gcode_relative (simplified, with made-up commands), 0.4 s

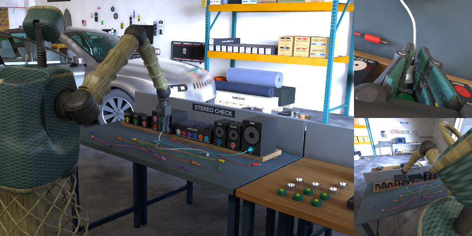R 836 -150 66, 1 -1 -100, 19 98 0, 11. Camera -1292 -1556 711, 83 51 -22, 53 -85 1

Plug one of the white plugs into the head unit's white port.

G91 G1 X0.8 Y0.0 Z0.0 A-0.1 B-0.2 C-0.1 S0.0
